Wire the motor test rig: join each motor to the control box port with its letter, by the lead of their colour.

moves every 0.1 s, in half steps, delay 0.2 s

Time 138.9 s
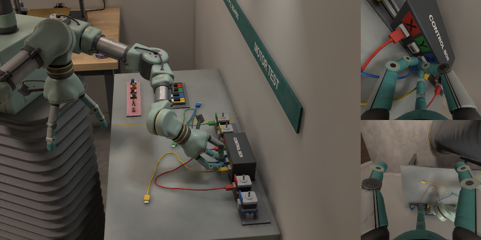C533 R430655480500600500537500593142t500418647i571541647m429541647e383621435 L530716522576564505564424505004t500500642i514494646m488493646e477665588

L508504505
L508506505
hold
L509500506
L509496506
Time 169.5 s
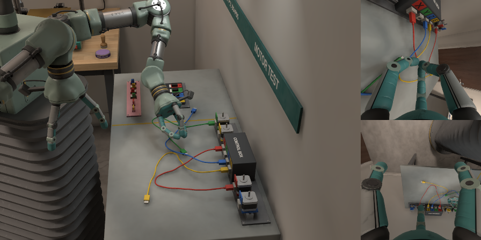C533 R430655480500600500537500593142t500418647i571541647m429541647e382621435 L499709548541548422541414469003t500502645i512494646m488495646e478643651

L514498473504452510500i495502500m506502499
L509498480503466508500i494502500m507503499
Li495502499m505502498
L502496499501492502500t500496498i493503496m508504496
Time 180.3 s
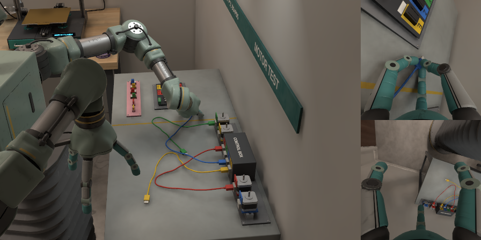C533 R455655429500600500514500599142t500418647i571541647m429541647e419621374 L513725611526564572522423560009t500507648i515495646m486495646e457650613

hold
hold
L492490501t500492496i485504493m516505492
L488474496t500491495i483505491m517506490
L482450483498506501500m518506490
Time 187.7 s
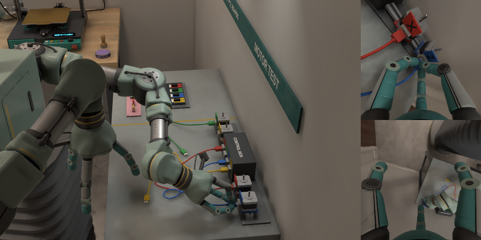C533 R454655429500600500514500599142t500418647i571541647m429541647e419621374 L532717475582557503557418502004t500502644i513494645m488495645e475660540

hold
hold
L509494508
L507492508i476506486
hold
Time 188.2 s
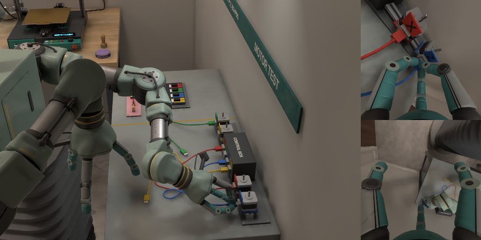C533 R454655429500600500514500599142t500418647i571541647m429541647e419621374 L533717475582557503557418502004t500502644i513494644m488494645e476660540

hold
L506502506
L506508506
hold
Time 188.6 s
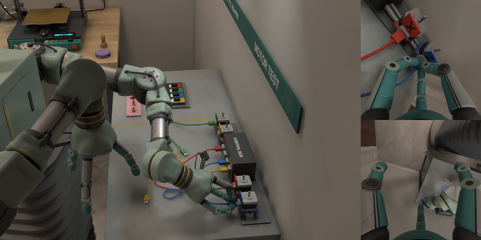C533 R455655429500600500514500599142t500418647i571541647m429541647e419621374 L533716475582557503557418502004t500502644i513494644m488494645e476659540

hold
L507496508
L507490508
L507488508
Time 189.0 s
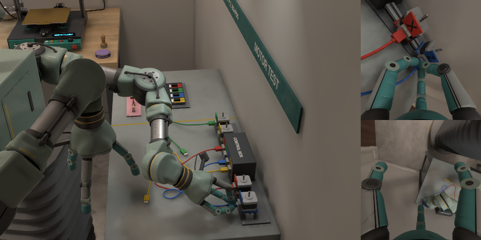C533 R454655429500600500514500599142t500418647i571541647m429541647e419621374 L533717475582557503557418502004t500502644i513494644m488494645e475660540

hold
L506500506
L506506506
L506508506
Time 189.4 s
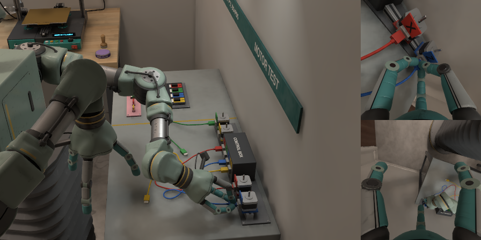C533 R455655429500600500514500599142t500418647i571541647m429541647e419621374 L533716475582557503557418502004t500502644i513494644m488494645e476660540

L506504506
L506496506
L506490506
L506488506
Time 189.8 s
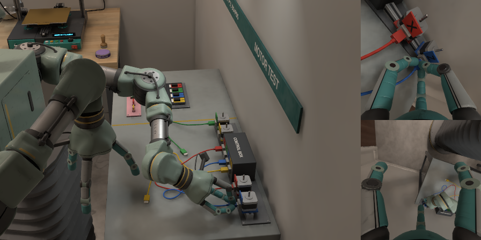C533 R454655429500600500514500599142t500418647i571541647m429541647e419621374 L533717475582557503557418502004t500502644i513494644m488494645e475660540

hold
L504500507
L504506507
L504508507
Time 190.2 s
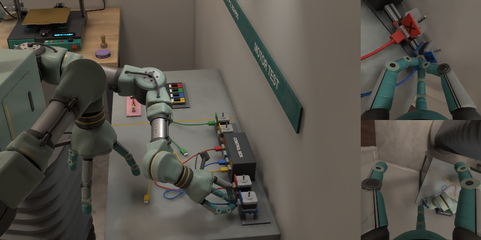C533 R455655429500600500514500599142t500418647i571541647m429541647e419621374 L533716475582557503557418502004t500502644i513494644m488494645e476660540

hold
L506500506
L506496506
L506494506m524507485
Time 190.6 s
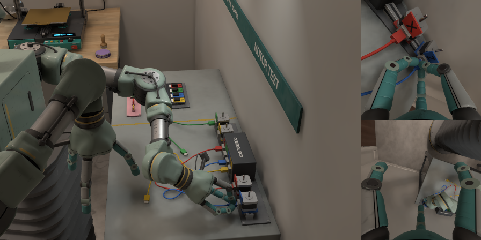C533 R454655429500600500514500599142t500418647i571541647m429541647e419621374 L533717475582557503557418502004t500502644i513494644m488494645e475660540

hold
hold
hold
L506494506
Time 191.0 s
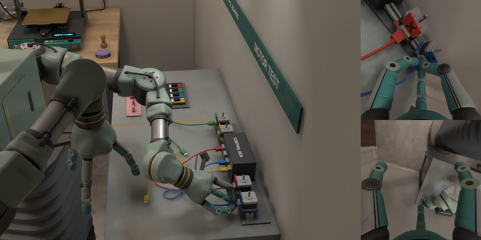C533 R454655429500600500514500599142t500418647i571541647m429541647e419621374 L533717475582557503557418502004t500502644i513494644m488494645e475660540

L508492506
hold
hold
L508500504
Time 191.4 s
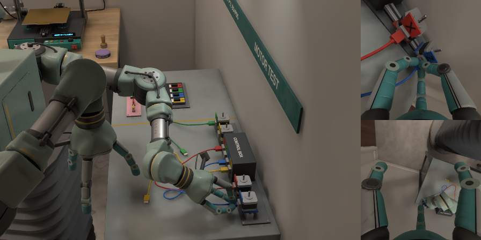C533 R454655429500600500514500599142t500418647i571541647m429541647e419621374 L533716475582557503557418502004t500502644i513494644m488494645e476660540

L508506504
hold
hold
L506496506
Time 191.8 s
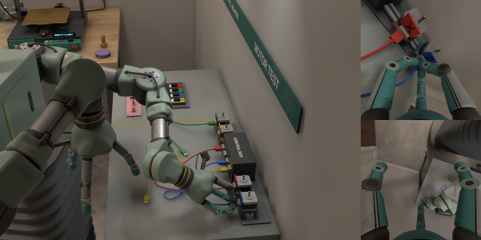C533 R454655429500600500514500599142t500418647i571541647m429541647e419621374 L533716475582557503557418502004t500502644i513494644m488494645e475660540

L506490506
hold
hold
L504500505
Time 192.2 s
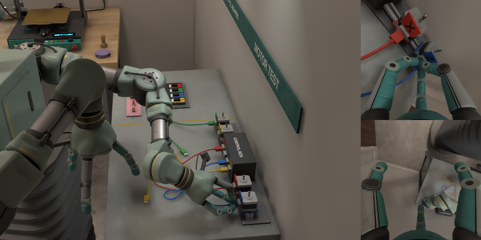C533 R454655429500600500514500599142t500418647i571541647m429541647e419621374 L533717475582557503557418502004t500502644i513494644m488494645e475660540

L504504505
L506506504
hold
L506496504
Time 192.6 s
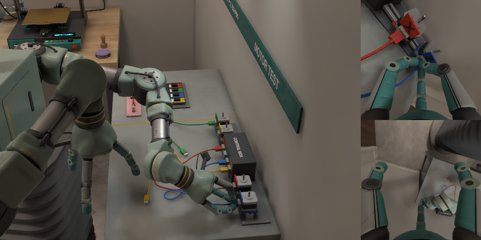C533 R454655429500600500514500599142t500418647i571541647m429541647e419621374 L534716475582557503557418502004t500502644i513494644m488494645e475660540

L506490506
hold
hold
L504500505
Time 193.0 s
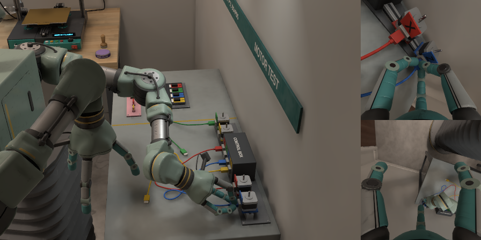C533 R454655429500600500514500599142t500418647i571541647m429541647e419621374 L534717475582557503557418502004t500503644i513494644m488494645e475660539

L504504505
L504506505
hold
L506500504
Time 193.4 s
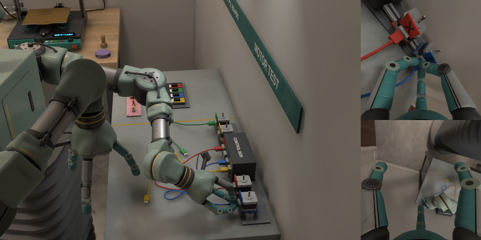C533 R455655429500600500514500599142t500418647i571541647m429541647e419621374 L534716475582557503557418502004t500502644i513494644m488494645e475660540

L506496504
hold
hold
hold
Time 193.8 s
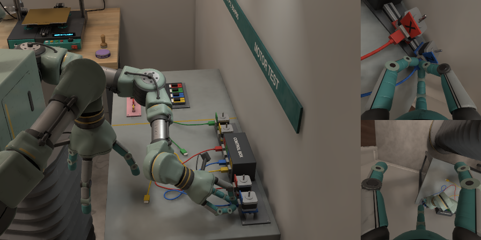C533 R454655429500600500514500599142t500418647i571541647m429541647e419621374 L534717475582557503557418502004t500503644i513494644m488494645e475661539

L499496504i477506487m523506486
L494498502t500499499i480505489m521506488
L492498503i481504490m519505489
L492498501t500500499i482504491m518505490
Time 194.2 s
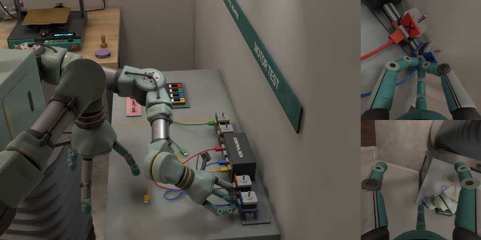C533 R454655429500600500514500599142t500418647i571541647m429541647e419621374 L534717475582557503557418502004t500503644i513494644m488494645e475660539

Li483503492m518504491
Li484503492m517503491
Lt500499500m517503492
L494496502i484502493m516503492
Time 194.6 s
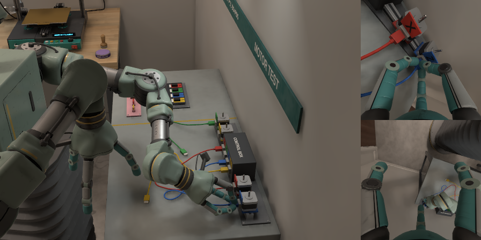C533 R455655429500600500514500599142t500418647i571541647m429541647e419621374 L533717475582557503557418502005t500504644i514495645m487495645e475661539

hold
L494496502
Lt500499500i492501497m508502497
Lt500500499i500500499m501500500
Lt500502500i501499500m499499500
Lt500503500i502498500m498498500
Lt500504500i502498499m497498499
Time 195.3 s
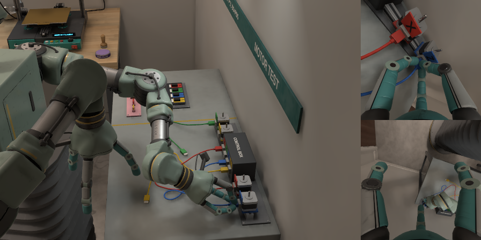C533 R455655429500600500514500599142t500418647i571541647m429541647e419621374 L533717475582557503557418502007t500505645i515495645m486495646e475661540

Lt500512501i506495500m494495500
Lt500512501i506494501m495496501
Lt500510501i504496501m498497501
Lt500505501i500498501m501499501
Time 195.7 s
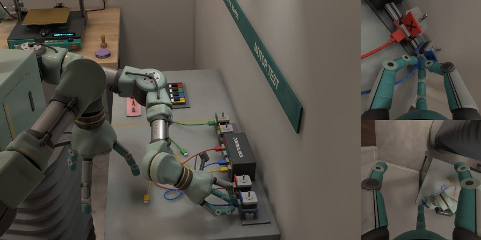C533 R455655429500600500514500599142t500418647i571541647m429541647e419621374 L533717475582557503557418502016t500510645i518493645m483493645e475661540

Li497501501
L492494503
L484492501
L473484501
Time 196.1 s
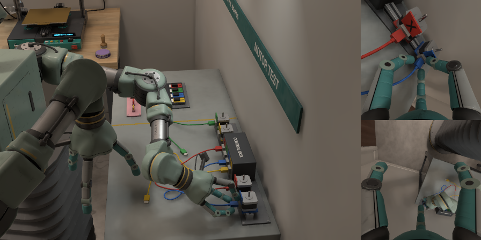C533 R455655429500600500514500599142t500418647i571541647m429541647e419621374 L533717475582557503557418502028t500520646i521489646m481490646e475661540

L462472500i499500500
L453452499m500499500
L449432500e506460498
L452426508497500497500e507456515
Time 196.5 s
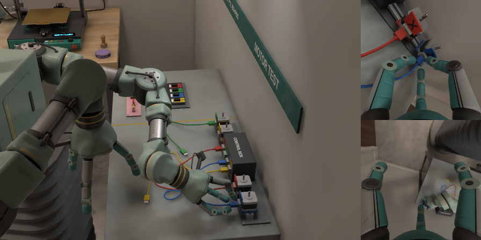C533 R455655429500600500514500599142t500418647i571541647m429541647e419621374 L530715475582557503557418502025t500521646i519490647m482490647e476660540

L460436524489502491500e509468539
L466456549479506486500e509486573
L468474574468512481500
L466486594465518476500
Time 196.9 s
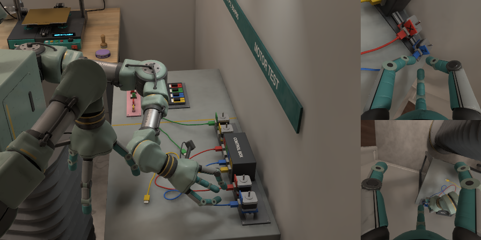C533 R455655429500600500514500599142t500418647i571541647m429541647e419621374 L522705475583556502556417503025t500521646i518490647m482489647e477654542

L462494608466524473500
L458498613470530474500
L457502618477536474500
L458504620484540476500e449494677
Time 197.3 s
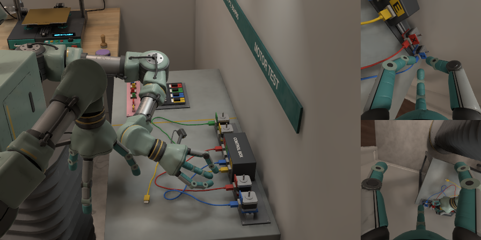C533 R455655429500600500514500599142t500418647i571541647m429541647e419621374 L518701488588544486546412514025t500521646i518490647m482489647e477656562

L458506621491544478500e435478678
L460506621497546480500e418474677
L460508621503548482500e393488679
L461508616508548487500e376492672
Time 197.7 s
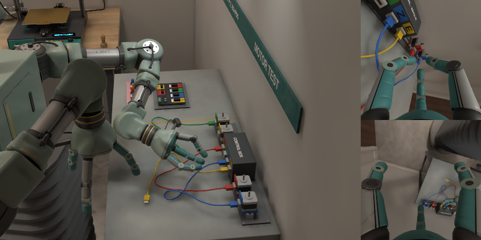C533 R455655429500600500514500599142t500418647i571541647m429541647e419621374 L512702503589531466538409516025t500521646i518490647m482489647e470656591

L462510614515550489500e363494657
L463512611520548491500e360494635
L466512606523546494500
L466514602527544499500
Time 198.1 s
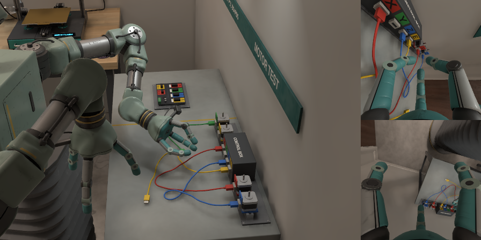C533 R455655429500600500514500599142t500418647i571541647m429541647e419621374 L506703522580524445533406506026t500521646i518490647m482489647e452655619

L469514597531542504500
L470518594534540508500
L473520589537536511500
L475524584538534513500
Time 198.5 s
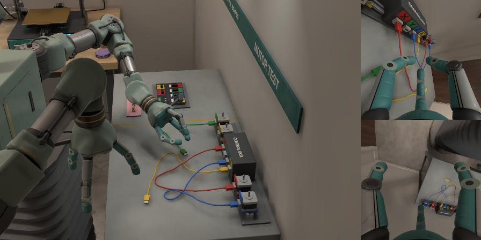C533 R455655430500600500514500599142t500418647i571541647m429541647e419621374 L501705538565530430529405486026t500521646i518490647m482489647e432652635

L477524575541530516500
L482524561537526517500
L487522544532520515500
L494522527523514511500
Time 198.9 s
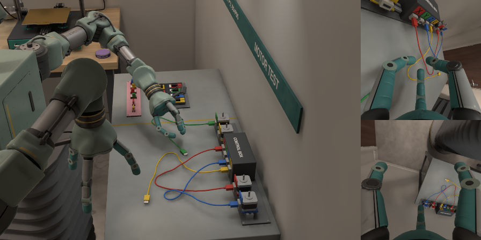C533 R455655430500600500514500599142t500418647i571541647m429541647e419621374 L496710554547550427528413459026t500521646i518490647m482489647e421651640

L496520512
L499516503
L499508496503500501500
hold
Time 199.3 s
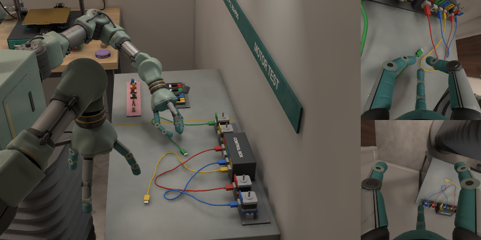C533 R455655430500600500514500599142t500418647i571541647m429541647e419621374 L495715560536563431529423444026t500521646i518490647m482489647e421649640

L499498496
hold
hold
hold
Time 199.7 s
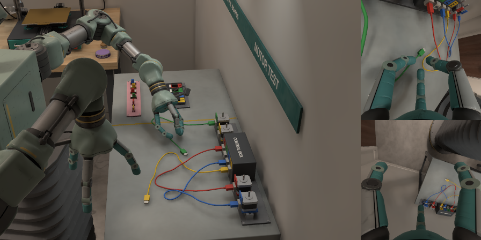C533 R455655430500600500514500599142t500418647i571541647m429541647e419621374 L495716560536564432530423443026t500521646i518490647m482489647e422649639

hold
L499498496
L498498494
hold
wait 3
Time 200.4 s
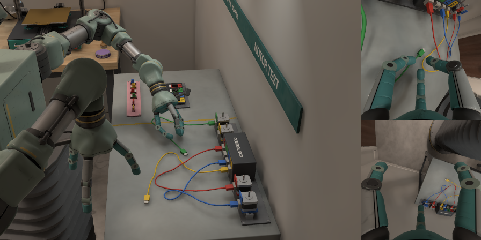C533 R455655430500600500514500599142t500418647i571541647m429541647e419621374 L495716560536564432530423443026t500521646i518490647m482489647e423649639

L503498489
L508504474e525508487
L518514454
L525528443
L524536446
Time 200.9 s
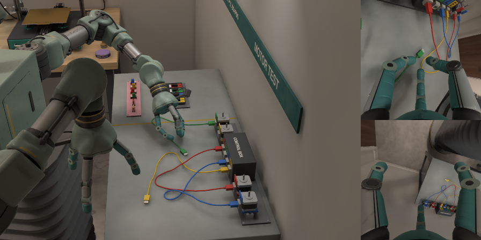C533 R455655430500600500514500599142t500418647i571541647m429541647e419621374 L496717558536564432530423443026t500521646i518490647m482489647e424650639

L518540460
L509536476
L501528489
L499516496
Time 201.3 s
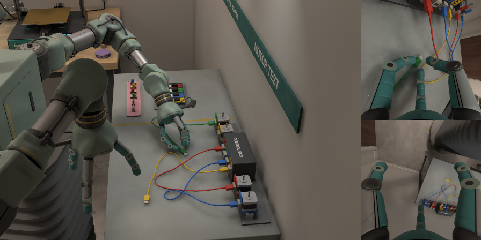C533 R455655429500600500514500599142t500418647i571541647m429541647e419621374 L500723550535564432530423443026t500521646i518490647m482489647e433652634

hold
Li500497501m499497501
Li500495501m499496501
Lm499495502
